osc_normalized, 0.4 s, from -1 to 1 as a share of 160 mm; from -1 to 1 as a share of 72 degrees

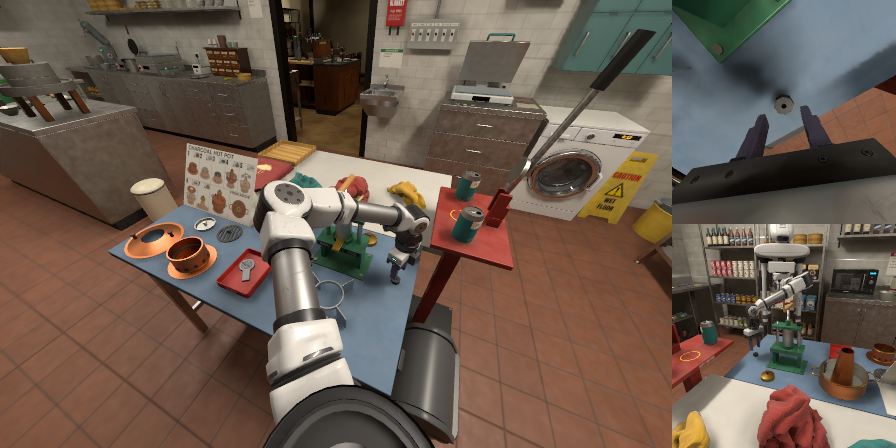R 739 -140 65, 0 0 -100, 78 -62 0, 46. Base. Head 7 41. Camera 254 10 675, 75 9 -66, 12 -99 0

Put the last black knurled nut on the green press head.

[0.004, 0.000, -0.179, 0.000, 0.000, 0.000, 0.24, 0.000, 0.000, 0.000, 0.000, 0.000]
